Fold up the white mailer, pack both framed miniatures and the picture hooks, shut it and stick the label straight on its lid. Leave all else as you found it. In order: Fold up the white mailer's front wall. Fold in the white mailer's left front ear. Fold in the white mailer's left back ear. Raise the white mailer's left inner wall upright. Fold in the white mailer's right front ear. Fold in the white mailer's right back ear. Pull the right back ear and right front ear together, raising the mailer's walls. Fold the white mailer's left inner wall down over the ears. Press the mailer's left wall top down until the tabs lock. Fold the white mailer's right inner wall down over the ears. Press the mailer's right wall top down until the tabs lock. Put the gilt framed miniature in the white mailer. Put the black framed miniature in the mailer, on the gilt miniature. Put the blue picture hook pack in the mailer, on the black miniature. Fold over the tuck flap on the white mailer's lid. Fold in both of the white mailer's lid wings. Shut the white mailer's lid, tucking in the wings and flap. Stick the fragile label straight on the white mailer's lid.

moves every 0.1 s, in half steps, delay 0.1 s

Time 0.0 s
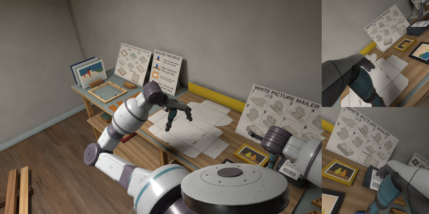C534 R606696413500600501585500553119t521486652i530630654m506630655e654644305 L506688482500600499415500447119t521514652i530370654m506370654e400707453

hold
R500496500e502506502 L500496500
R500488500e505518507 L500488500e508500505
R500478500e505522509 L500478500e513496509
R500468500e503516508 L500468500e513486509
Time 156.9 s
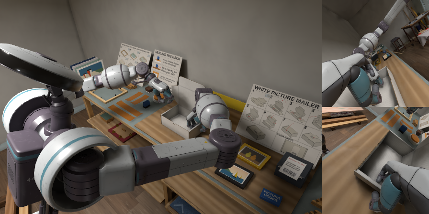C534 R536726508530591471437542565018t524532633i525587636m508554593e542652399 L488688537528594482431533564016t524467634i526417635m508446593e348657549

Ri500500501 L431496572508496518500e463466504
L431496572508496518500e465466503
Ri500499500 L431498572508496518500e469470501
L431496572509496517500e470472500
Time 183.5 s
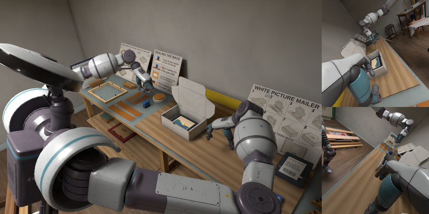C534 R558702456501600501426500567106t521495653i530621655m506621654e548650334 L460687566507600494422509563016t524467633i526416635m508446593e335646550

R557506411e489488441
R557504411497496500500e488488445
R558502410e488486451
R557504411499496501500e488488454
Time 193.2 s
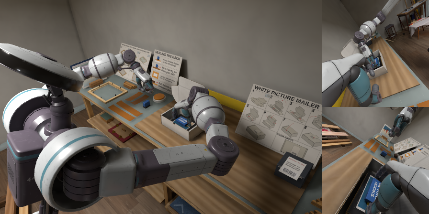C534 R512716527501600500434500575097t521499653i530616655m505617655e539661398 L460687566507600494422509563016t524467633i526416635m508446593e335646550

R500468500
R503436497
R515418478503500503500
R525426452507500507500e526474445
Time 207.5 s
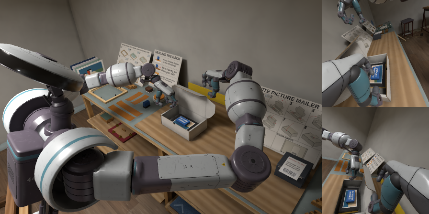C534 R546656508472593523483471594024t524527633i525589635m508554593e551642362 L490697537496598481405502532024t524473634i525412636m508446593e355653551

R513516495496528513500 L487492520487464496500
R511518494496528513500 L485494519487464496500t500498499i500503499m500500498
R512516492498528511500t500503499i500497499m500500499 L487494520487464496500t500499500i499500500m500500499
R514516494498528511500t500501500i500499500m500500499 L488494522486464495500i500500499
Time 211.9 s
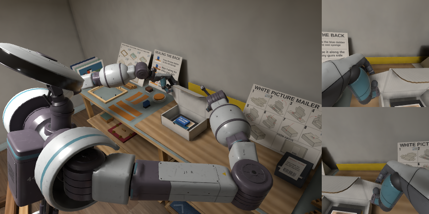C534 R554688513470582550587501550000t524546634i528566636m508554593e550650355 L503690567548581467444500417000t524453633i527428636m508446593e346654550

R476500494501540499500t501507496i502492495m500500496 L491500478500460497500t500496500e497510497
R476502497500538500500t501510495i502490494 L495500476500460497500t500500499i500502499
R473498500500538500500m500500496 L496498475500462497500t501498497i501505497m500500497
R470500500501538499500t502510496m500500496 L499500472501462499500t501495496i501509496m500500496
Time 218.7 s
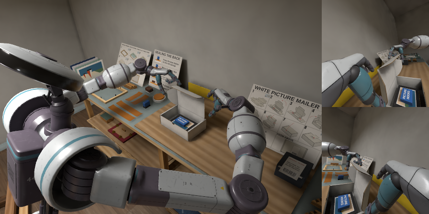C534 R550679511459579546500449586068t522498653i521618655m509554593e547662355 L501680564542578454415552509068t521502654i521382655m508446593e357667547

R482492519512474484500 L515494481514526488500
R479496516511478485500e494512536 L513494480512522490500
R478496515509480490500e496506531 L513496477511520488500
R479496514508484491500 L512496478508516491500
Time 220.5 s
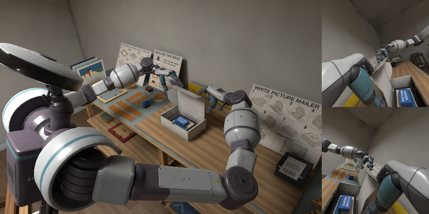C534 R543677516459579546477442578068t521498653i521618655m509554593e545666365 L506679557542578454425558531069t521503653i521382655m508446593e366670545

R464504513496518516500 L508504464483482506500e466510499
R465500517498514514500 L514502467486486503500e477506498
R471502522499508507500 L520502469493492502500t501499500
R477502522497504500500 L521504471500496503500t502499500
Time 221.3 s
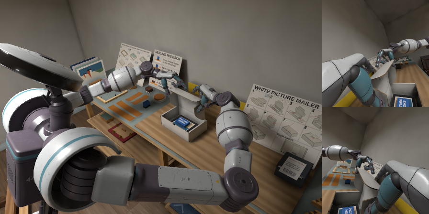C534 R534677521457577548491444582070t521496653i521618655m509554592e545666364 L509679548544576452420557518069t521504653i521382655m509447589e362671545

Rt501502501m500500501 L504508496i500502500
R496506499503498500500t500501500i500496500 L502510491499504499500t500498501i500505500m500499504
R490508493506496500500t500499500 L499514486498506496500t500494501i500502501m500499503
R488510492506496500500e497512489 L498516485500506494500t501491501i501504501m500500501
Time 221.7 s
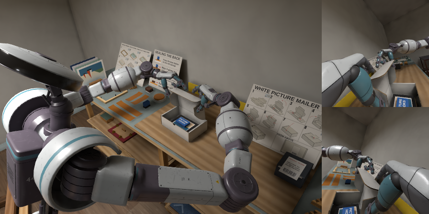C534 R533678521457576548490443581068t521496653i522614655m509555593e545667363 L509679547544576452421558519066t520502653i521385655m509446590e361672545

R487510493506498500500t500505501i500499500m500500499 L498516485498506496500i500503501m499500500
Rt501508501i500497500m500499498 L501514490499506499500i500503500
R496510499501498501500t501509501m500499497 L502514491500504500500t501495501i500502500m500500501
R484518494500492492500i500497501 L496524483507510501500
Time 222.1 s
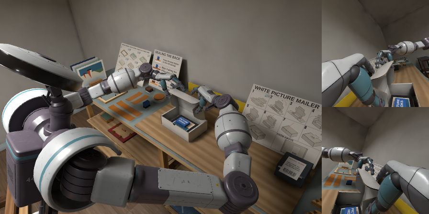C534 R531678520457575550488441580064t520498653i522612655m509555591e544668362 L507679545545575451423560522059t521497654i522389656m508446587e361673544

R470530486498484482500t501507500i500497500 L487536469516516501500t501495500i500501500m500500502
R462540482496482480500i500497500m500499500 L482546464520518502500
R464546483498484485500 L484554464517518502500e494504497
R471544484501484487500t501501500i500505499m500500504 L485558470513520501500t501497500i501503500m500500504e497510494
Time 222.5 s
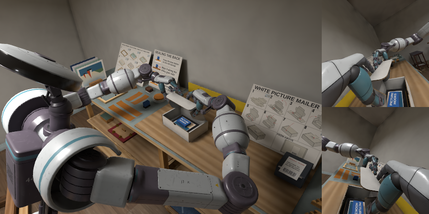C534 R524685516462581544472445578059t521502653i521609655m509554589e544669361 L503685539540581458426556538056t521493654i521388655m509446584e358673544

R475542483504482487500i500506499 L485556472508520497500i501504500e500518492
R478542485504482490500i500504499 L483554477507518495500t500497500i500504500m500500502
R481536488505484491500i500501500 L487544482507516495500t500495500i500503500m500500499
R488522492t499503500 L491528489
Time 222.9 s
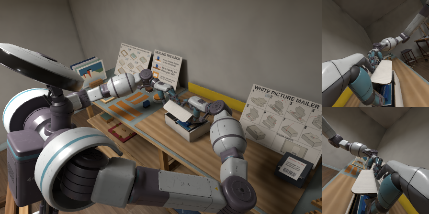C534 R520694512464583542459445573063t522500653i521614654m509554593e542674361 L499695534538583458433556549054t521493653i521391655m509446587e358677543

Rt499504500 L498516493500506500500m500500497
R501500501 Lt500498500i501501500m500499497
Rt499505500 L500506497501502501500t501500500i501500500m500500498
Rt499505501 Lt500501500i501499500m500500501
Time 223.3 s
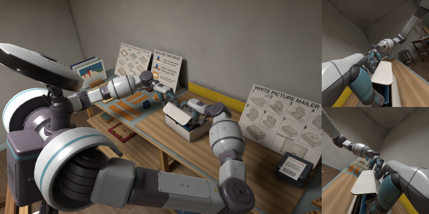C534 R519695512463583542458445572062t522501653i521614654m509554593e542675360 L499696534538582457435556551054t521492653i521391655m509445584e358678542

Rt499505501 Li501499500m500500503
Rt499505501 Lt500501500i501499500m500500503
Rt499505501 Lm500500502
R503498497t499501501i500504500 L506508503500510497500m500501500
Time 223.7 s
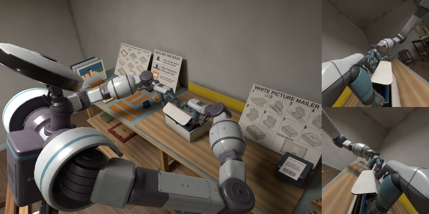C534 R519695512463583542458445572062t521502653i521614654m509554593e542675360 L499696534537583458434556551057t521494653i521389655m509446587e358678542

R507498490t499499500e504492493 L513510507498522490500i500501500m500500498
R512498487t499499500 L519514506498526487500i500501500
R515496484t499499500i500501500 L519516506497524489500t499500500i500499500
R513498482 L516520504498516493500t499500500
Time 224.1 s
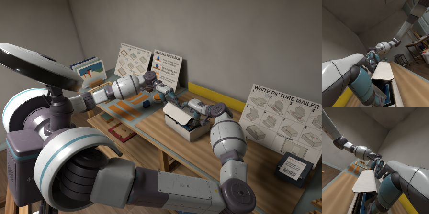C534 R521695509463583542458445572066t521499653i521618654m509554593e542674358 L502698535537579450447562559058t521495653i521388654m509446585e368681540

R512498484t500500501 L511524500t499501500i500499500
R513478477 L507520498t499506500i500495500m500500501
R517450467t500501500 Lt500508500i501494500m500500504
R508440459497500492500e517454461 Lt500511499i501494500m500500506
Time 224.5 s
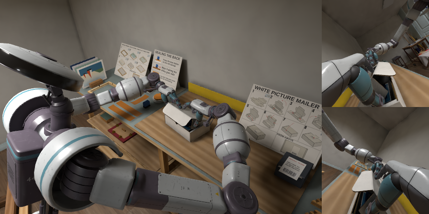C534 R524689504464583542458445572067t521498654i521618654m509554593e543672353 L503700535536578449450562560061t522495654i521382654m509446586e372682539

R487452455494500483500t501499499e519442455 Lt499512499i501496500m500500506
R468468457490502475500e519436455 Lt499512498
R454484461489502471500e517440461 Lt499512498
R449492464487502467500 Lm500500501
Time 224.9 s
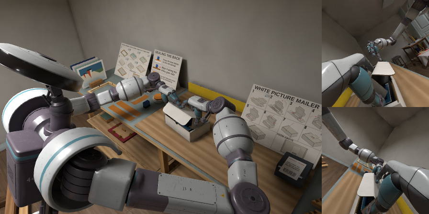C534 R519682495479590538451457575068t521498653i521618654m509554593e547659345 L504700534536578450450562560066t521498654i521378654m509446592e372682539

R448498468487502467500 Lt500503499i500506501
R441508484489502468500 Lt500499500i500509502m500500497
R431528504492504471500 Lt500498500m500501496
R425544526493504475500 Lt500498500i500508501m500500496
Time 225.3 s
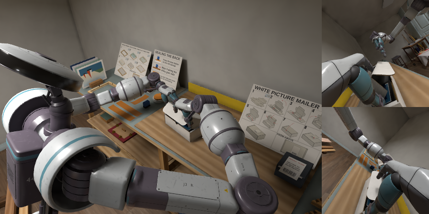C534 R508685491501595531444475579068t521497653i521618654m509554593e549651345 L503700534536578450450562560063t521496654i521380655m509446590e372682539

R427552538495502479500e501510569 Lt501500500i500506501m500500496
R448540533497500486500e500510557 Lt500502500i501504501m500500496
R477518517500500494500 Lt500503500i501502501m500500497
Lt499504499i501502500m500500499
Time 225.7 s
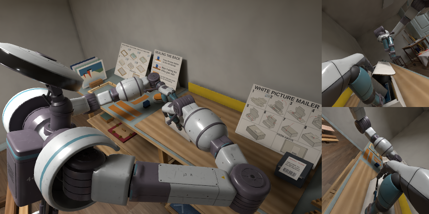C534 R497693497512595528443483581068t522497653i521618654m509554593e549653356 L503701535536578449450562560060t522494654i521381655m509446585e372682539

Lt498505499m500500502
R503500500500500500500 Lt499505499i501501500m500500503
R504494522495500490500 Lm500500503
R506488552488500478500 Lm500500502
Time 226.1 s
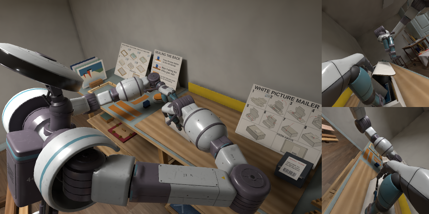C534 R498692497514595528443485581068t522497653i521618654m509554593e549652358 L504700534536578449450562560062t522496654i521382655m509446588e372682539

R508492565486500474500 Lm500500502
R514508559489500479500
R520522540492502488500 Li500501500m500500502
R525528526
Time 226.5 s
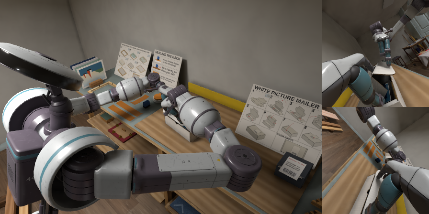C534 R501693509528594520442500582068t522497653i521618654m509554593e549649374 L503701535536578449450562560061t522495654i521381654m509446590e372682539

R526530519
R526530519e499508504
R519522515501500499500e500502503
hold
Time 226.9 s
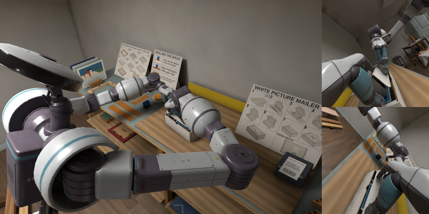C534 R506698512528594520442500582068t522497653i522619654m509554593e548651376 L503701534536578449450562560061t522495654i521381654m509446591e372682539

hold
Rt499501500
hold
R500506500 L499508499509504502500
R500514500 L500510494517508505500
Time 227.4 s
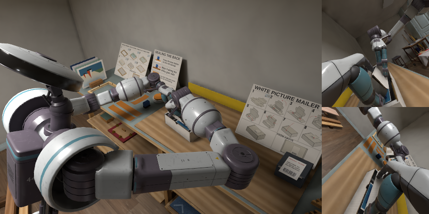C534 R506698512528594520442500582068t522497653i522619654m509554593e548651375 L503701534536578450450562560061t522495654i521381654m509446591e372682540

R499518499t498501500 L500514492524512509500
R499518499i499499500 L500514489526514510500e513468515
R497518497 L500514489527514512500
R496518496 L498514490527512512500
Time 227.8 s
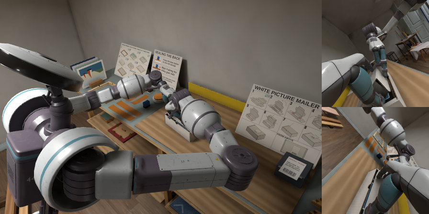C534 R505702512528594520442500582067t522498653i522618655m509554593e548653375 L503702533529587460452549573060t522494654i520382654m509446591e374676542

R485504489 L495508493529508516500
R475486480 L491500498531500520500
R488466459500500506500t498500500i499500500 L489490500532496524500
R516458438499502516500t500499500 L487490499535494527500
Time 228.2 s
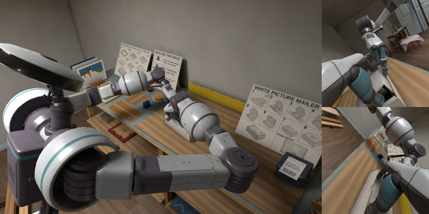C534 R502701509528594520442500582067t520498653i521618654m509554593e548653371 L502703532518595475450531581056t521490654i520380654m509446591e375670545

R542456425499504521500t501499500e512476405 L489492500537494528500e509442519
R552458420500504524500i501500500e508474396 L492498500540494531500
R556458421500504524500 L490506505540494531500
R555458423498504523500 L488516508538494530500
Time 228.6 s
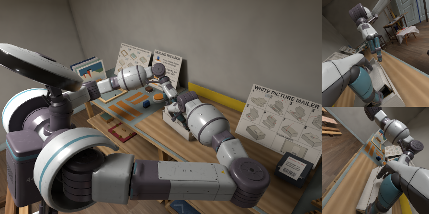C534 R510692493515597520445492583068t521498653i521618654m509554593e550648350 L500699531506599492444510582053t521481654i519371651m509446591e376661548

R553460424498506523500 L486534509534496525500
R554458427498506523500 L488548508529498524500
R540470447498502517500 L490560507
R523488478 L490568505
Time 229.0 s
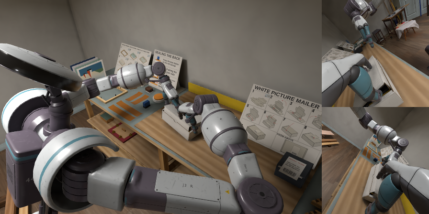C534 R519683476501598520450484585068t521498653i522618654m509554593e548645333 L499699532505600496441506581052t521477654i517365649m509446591e374661548

L493566502
R505502507499500501500
L499532499
L497502500
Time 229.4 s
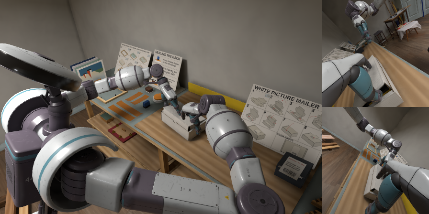C534 R520682475499598519450483585068t521498653i522618654m509554593e548645332 L498702533508599493441510580053t522478654i517364648m509446591e372663547

L486484527e533442514
R501500501e501492499 L467478565e516438518
L452478591e503444514
L450480598e498452511
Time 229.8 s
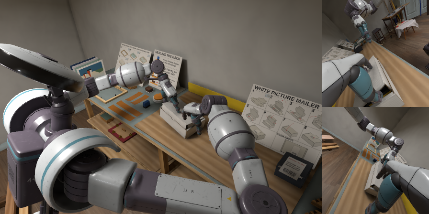C534 R521683474499598519450483585068t521498653i522618654m509554593e548644332 L494696540502600500441501581056t521483654i520369651m509446591e372657550

L455476600e496456510
L457476594e498462509
L470480568e500470506
L486490530
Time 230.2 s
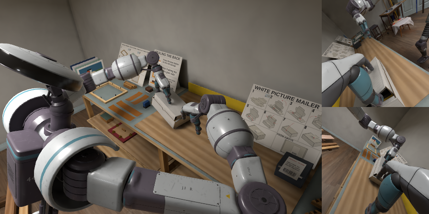C534 R521682475499598519450483585068t521498653i522618654m509554593e548644332 L485690560497600505441494581057t520490653i521380654m509446591e369650551

hold
L499500501507500507500
L499502501
hold
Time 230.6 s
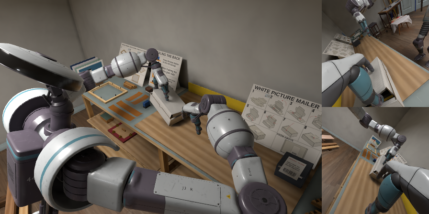C534 R521682475499598519450483585068t521498653i522618654m509554593e548644332 L484690562495600507442491581056t520490653i521381654m509446591e370650551

Lt501510500
hold
R499502501
hold
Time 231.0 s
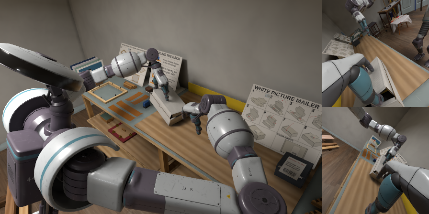C534 R521682475499598519450483585068t521498653i522618654m509554593e548644332 L484690562495600507442491581056t520490653i521381654m509446591e370650551

hold
R500502500 L505504491503500503500
L509506481503498500500
L517510467500496500500
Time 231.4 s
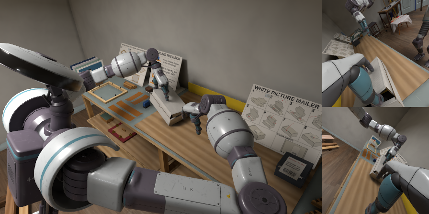C534 R521682475499598519450483585068t521498653i522618654m509554593e548644332 L484689561495600507442491581058t520492653i521382655m509446591e369650551

L525516458499496499500
L533520449494496497500
L533524446491494495500e503522494
L532528448488494492500e497526494
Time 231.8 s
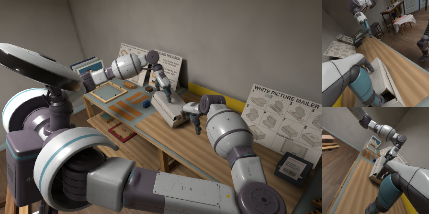C534 R521683475499598519450483585068t521498653i522618654m509554593e548644332 L489691553498600503438496579059t521493653i521382655m509446591e370654550

L526530451487494491500e494532492
L526534451485494489500e495536490
L526532451485496489500e494534489
L525534452487496491500e494534489
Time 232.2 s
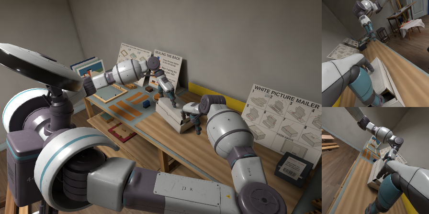C534 R520682475499598519450483585068t521498653i522618654m509554593e548644332 L495696542507600493435510575059t521493653i521382654m509446591e369660549

L524532454490496491500e494534489
L521528459491496492500e495530490
L517526467493496493500e495528490
L513522474494498495500e497522492
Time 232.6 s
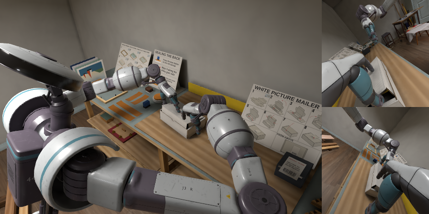C534 R521683475499598519450483585068t521498653i522618654m509554593e548644332 L499701534515598484433522571058t521492653i521381654m509446591e367667547

L509518481496498496500e497516494
L505514488496500499500e498510496
L503512494497500500500e498508496
Le500502497
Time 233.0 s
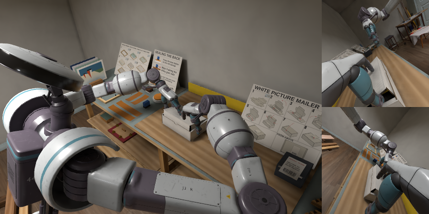C534 R521683475499598519450483585068t521498653i522618654m509554593e548644332 L501704530519596479433528569058t521492653i521381654m509446591e366670545

hold
hold
L500500500499502499500
L499498501494502495500t500510500i500500501m500500501
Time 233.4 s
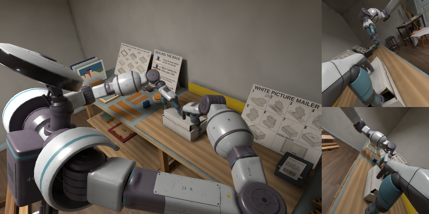C534 R521683475499598519450483585068t521498653i522618654m509554593e548644332 L501704530521595478434530569058t521492653i521382654m509446591e366671545

L497496503494500495500t500512500i500498500m500500502
L495496506496500496500t500513500i500497500
L489498509t500514499
L486498512t500517498i500498500
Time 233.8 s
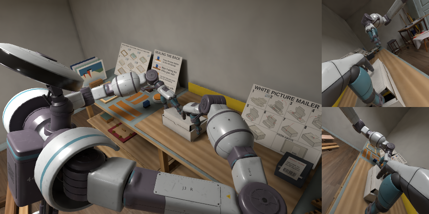C534 R521683475499598519450483585068t521498653i522618654m509554593e548644332 L500703531525593473435537567060t521493654i521378655m509446593e363673544

L485498516t500520498
L486500515t500522497
L492502509t500524496
Lt499531494
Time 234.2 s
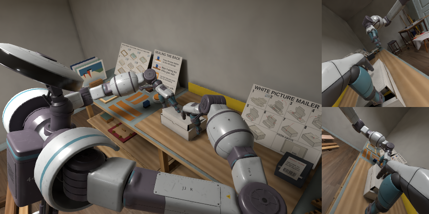C534 R521683475499598519450483585068t521498653i522618654m509554593e548644332 L497702534526593473436538566058t523490656i521378655m509446593e361673544

L500504503t499533492
Lt498536491
Lt498539489
Lt499541488
